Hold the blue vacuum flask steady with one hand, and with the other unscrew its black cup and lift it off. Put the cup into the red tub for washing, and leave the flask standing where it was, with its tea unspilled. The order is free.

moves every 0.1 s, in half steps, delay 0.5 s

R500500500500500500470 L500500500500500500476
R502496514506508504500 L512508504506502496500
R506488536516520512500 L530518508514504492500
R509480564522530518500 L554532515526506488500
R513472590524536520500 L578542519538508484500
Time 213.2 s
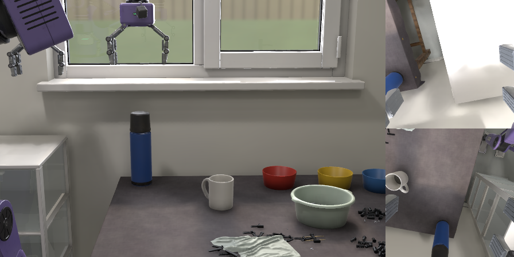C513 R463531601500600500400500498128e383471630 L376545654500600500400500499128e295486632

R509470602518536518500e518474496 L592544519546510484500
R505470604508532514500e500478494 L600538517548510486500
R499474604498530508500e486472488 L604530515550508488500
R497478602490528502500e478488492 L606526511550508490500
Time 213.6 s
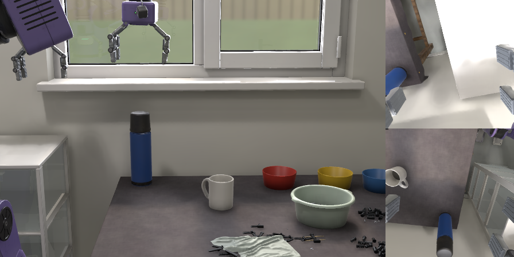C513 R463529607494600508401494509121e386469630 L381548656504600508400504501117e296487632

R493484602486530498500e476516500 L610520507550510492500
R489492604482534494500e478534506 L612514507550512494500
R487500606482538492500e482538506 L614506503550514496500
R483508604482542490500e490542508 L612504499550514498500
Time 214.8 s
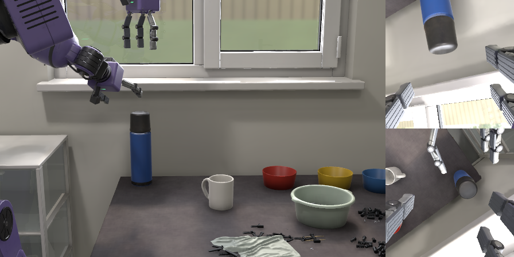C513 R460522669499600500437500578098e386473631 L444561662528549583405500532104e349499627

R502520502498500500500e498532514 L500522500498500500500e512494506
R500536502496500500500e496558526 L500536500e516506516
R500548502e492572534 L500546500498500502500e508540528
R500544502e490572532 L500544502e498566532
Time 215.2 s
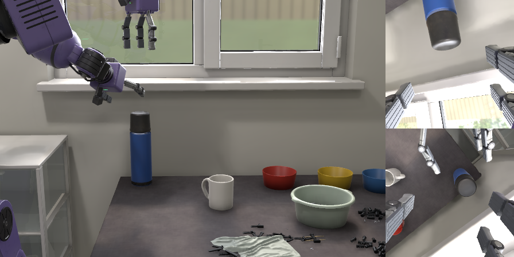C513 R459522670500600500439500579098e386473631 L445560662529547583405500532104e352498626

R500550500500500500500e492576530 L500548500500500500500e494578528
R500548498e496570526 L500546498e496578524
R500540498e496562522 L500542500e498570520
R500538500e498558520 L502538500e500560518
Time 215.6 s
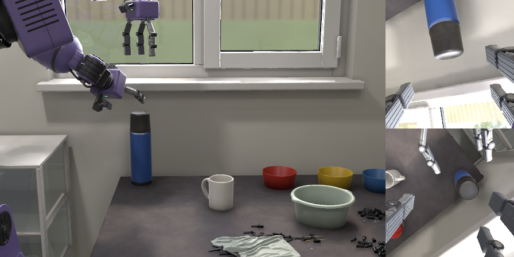C513 R459528670500600498439501579098e385480634 L445566661529549583405501533104e354499627

R500536500e500554518 L500536502e502552516
R500536500e500554516 L500534502e500550514
R500530500e500548514 L500530502e500546512
R500534498e500548512 L502532500502500500500e500550510
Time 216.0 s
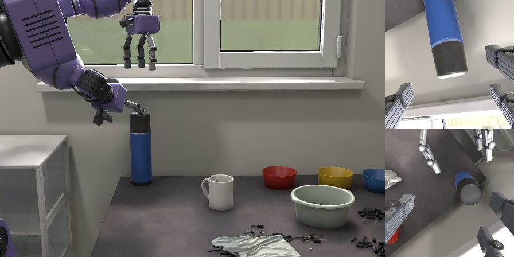C513 R459540670500600498439502579098e383497640 L445578661529549582406501533104e353515633

R502536498500500500500e500550512 L500536498e500556510
R500538500e502552512 L500540500e498558510
R500536500e502552510 L500538502e500554508
R500536500e502550510 L500534502e500546508
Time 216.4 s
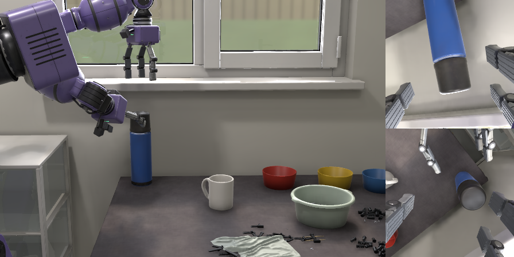C513 R459548670500600498439501579098e383510644 L445586662529549582405501533104e352527637

R500536500502500500500e502548510 L500534500e502544508
R500538500e502552510 L500538500502500500500e502548506
R500536500e504552508 L500538502e498554506
R500534500e504548508 L500536502e496556506
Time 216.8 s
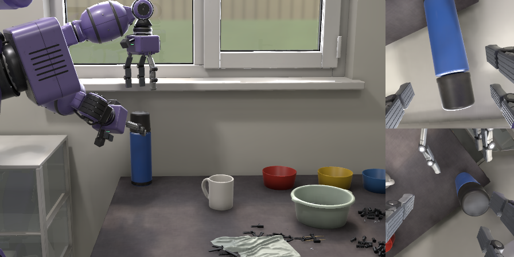C513 R459557670500600498439501579098e383521647 L445595662529549582405500533104e352539639

R500530500e504544508 L500530500e498550506
R500520500e504534506 L500518500e500532506
Re506520504
R500500498502500500500
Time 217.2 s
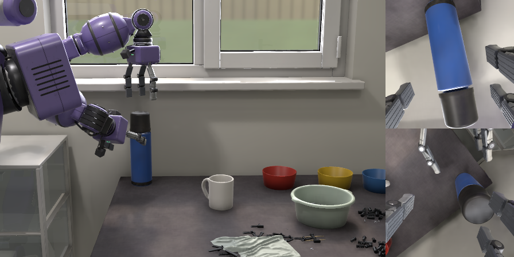C513 R459565670500600499439501579098e383532649 L445603662529548583405500533104e352550641

hold
hold
L500504500
L500504502
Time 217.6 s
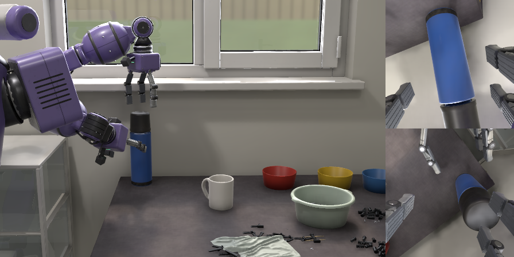C513 R459570670500600499439501579098e384541651 L445608662529548583405500533104e352560643

R500502500 L506514520
L514528546502500500500
L519538562e506502496
L523540568e512502494
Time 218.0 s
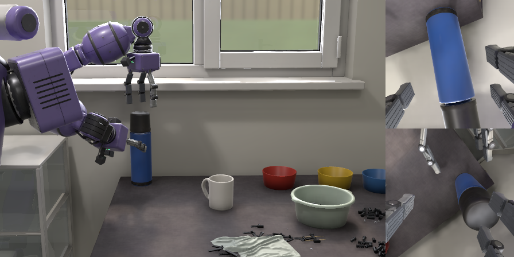C513 R459570670500600500439500579098e384542651 L445608662529548583405500533104e352560643

L523540570e514502492
L523542568500500500488e520498488
L519534558e520500488
L516524544e516498490
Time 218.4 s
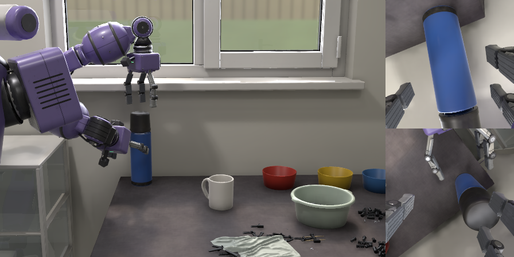C513 R459570670500600500439500579098e384542651 L447612669528547583405500532104e352561642

L508514524e512494494
hold
L500500500
L500500500500500500464
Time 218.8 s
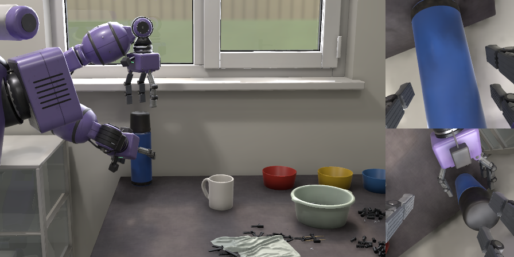C513 R459570670500600500439500579098e384542651 L452621684528547584405499532104e356561640

hold
hold
hold
hold
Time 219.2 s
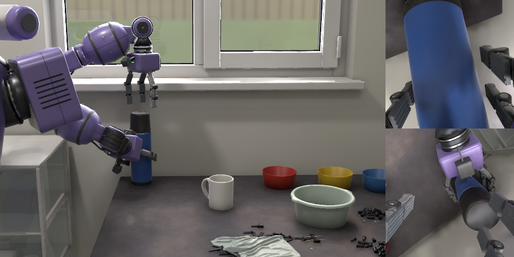C513 R459570670500600500439500579098e384542651 L454623688528547584405500532092e359561639

hold
L500494498
L502488496e492504502
L506484484500504498500
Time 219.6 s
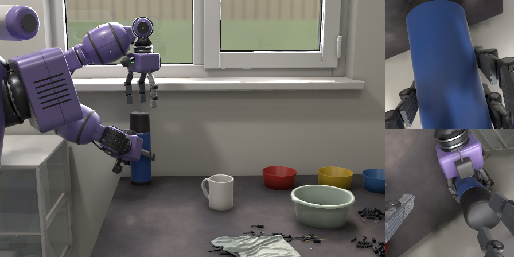C513 R459570670500600500439500579098e384542651 L454623688528547584405500532073e359561639

L510488468500510498500
L521490446500516500500
L525494436500518500500
L523500444500514500500
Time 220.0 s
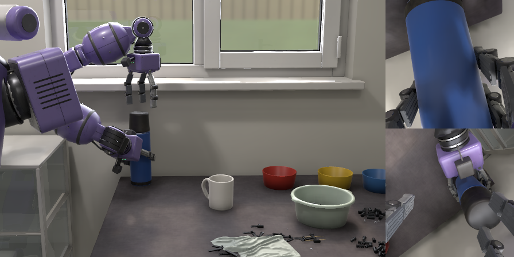C513 R459570670500600500439500579098e384542651 L454623688528547584405499532073e359560639

L514506460500510500500
L506506480
L502506492500502500500e506494498
L500502500e506492498
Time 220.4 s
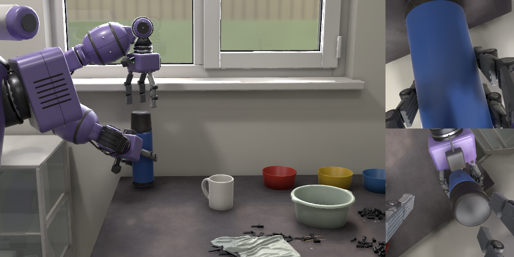C513 R459570670500600500439500579098e384542651 L457621679536547581409500541073e358560639

Le502496500
hold
hold
hold
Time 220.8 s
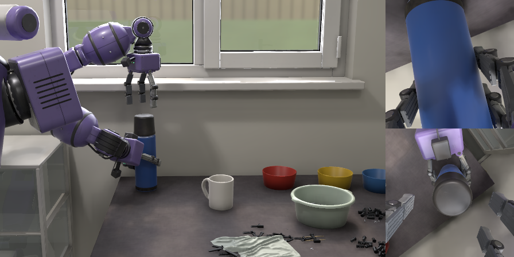C513 R459570670500600500439500579098e384542651 L460623672541547578411500546073e359561639

Re488470496
Re480440492
Re480434490
Re484432488
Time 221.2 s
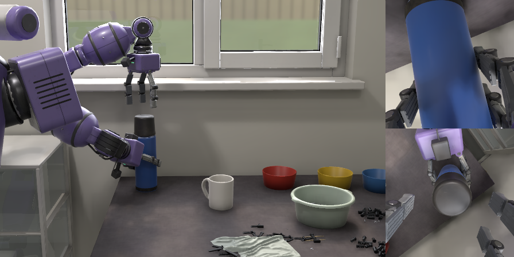C513 R459570670500600500439500579098e384542651 L460623673541547578411500546073e359560639

Re484430484
R500504500e492440486
R498530500e492484494
R496552502498500500491e492522502
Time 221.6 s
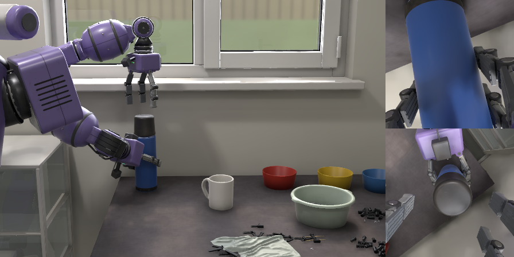C513 R459570670500600500439500579098e382536650 L460623673541547578411500546073e359559639

R498552504e492530504
R498536502e496516502
R500518498e498510502
R500504498
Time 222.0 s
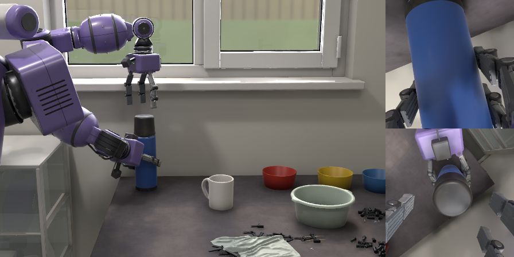C513 R459571670500600500439500579098e379521647 L460623672541547578411500546073e359559638

hold
R500498500502500500467
hold
R500500500500500500500
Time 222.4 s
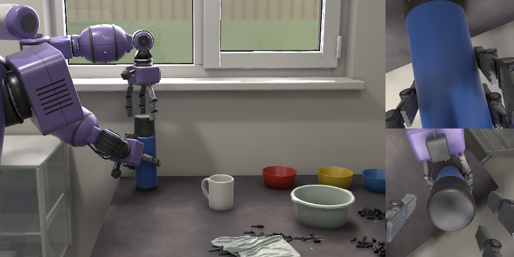C513 R459581670500600499439501579088e378526648 L460623673541547578411500546073e359559639

hold
hold
hold
hold
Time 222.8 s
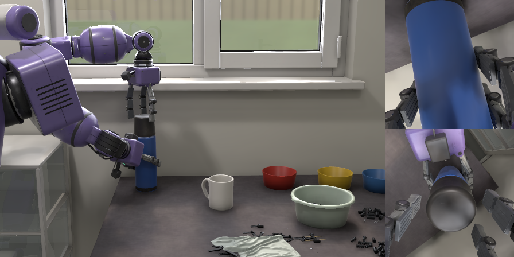C513 R459581670500600500439500579074e378526648 L460623672541547578411500546073e359559639

hold
R500500500500470500500
R500500500500438500500
R502500500498406500500e502486498
